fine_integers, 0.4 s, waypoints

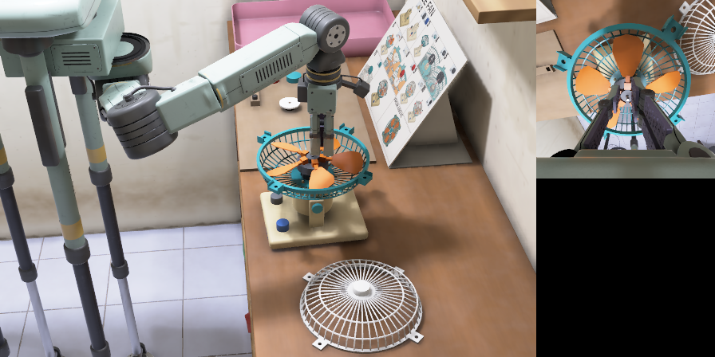R 633 -146 193, 0 2 -100, -11 -99 -2, 18. Base. Camera 578 -1473 1084, -3 81 -59, 100 2 -3
63316,-14618,19264,-31159,1746,35,1816,0,0,0

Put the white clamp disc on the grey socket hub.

62047,-6101,21385,-31164,1736,30,6323,-25,28,1
